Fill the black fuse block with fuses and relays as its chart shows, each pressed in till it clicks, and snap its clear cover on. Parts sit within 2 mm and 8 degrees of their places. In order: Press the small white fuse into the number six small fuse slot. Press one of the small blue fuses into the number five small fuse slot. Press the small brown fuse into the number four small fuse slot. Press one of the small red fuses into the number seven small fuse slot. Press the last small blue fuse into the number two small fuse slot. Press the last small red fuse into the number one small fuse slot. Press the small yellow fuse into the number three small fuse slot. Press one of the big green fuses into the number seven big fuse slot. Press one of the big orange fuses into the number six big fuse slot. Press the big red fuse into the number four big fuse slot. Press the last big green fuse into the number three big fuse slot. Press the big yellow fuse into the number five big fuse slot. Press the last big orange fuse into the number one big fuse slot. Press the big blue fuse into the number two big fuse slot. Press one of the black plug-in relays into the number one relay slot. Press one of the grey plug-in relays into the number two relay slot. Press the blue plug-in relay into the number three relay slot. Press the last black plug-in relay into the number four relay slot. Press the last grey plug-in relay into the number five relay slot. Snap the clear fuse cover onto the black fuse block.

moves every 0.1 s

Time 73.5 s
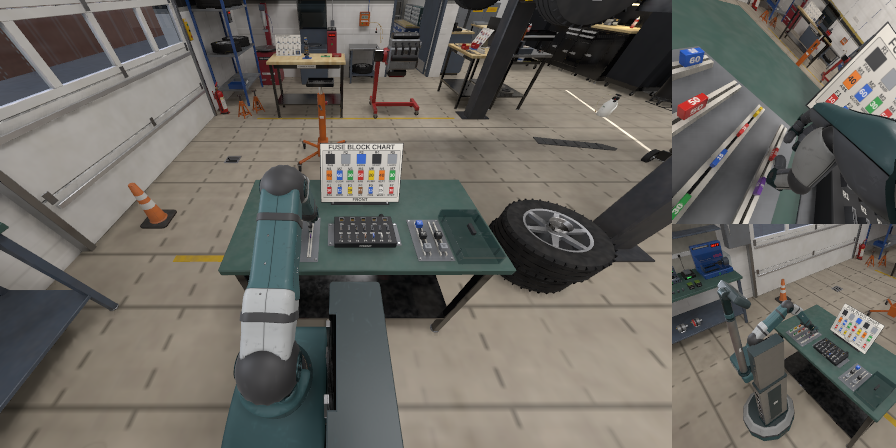C546 R474696433500600500503500600013t517527606i517566607m506543574e475574349 E410547

R500515499
R500507500
R500502500
hold
hold
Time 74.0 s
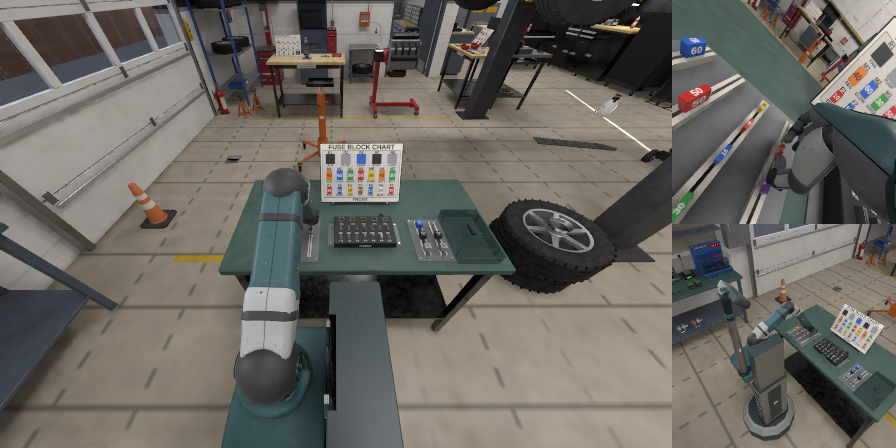C546 R474699433500600500503500600013t517527606i517566607m506543574e475577351 E410547

R500500500t501505500i501495500
hold
Ri501495500
Ri500495500
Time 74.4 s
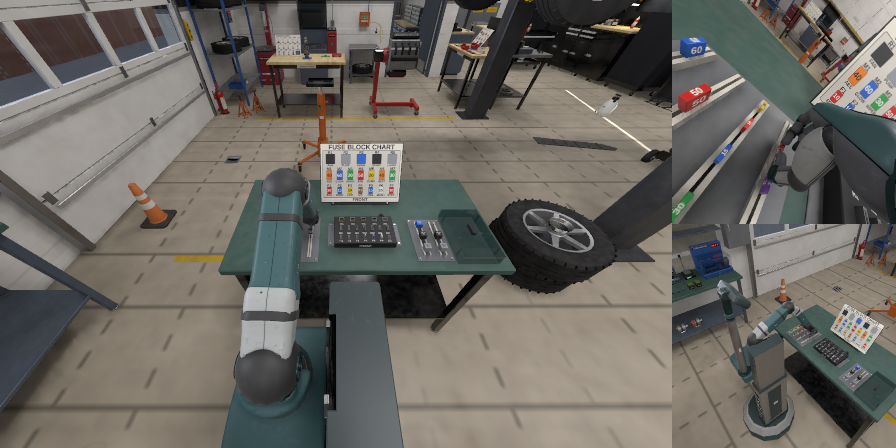C546 R474699433500600500503500600006t518531606i518562608m506543574e475577351 E410547

Rt500497500i499500500
Rt500500499i500498499m500500499
Rt500504498i501495497m500500497
Rt500505499
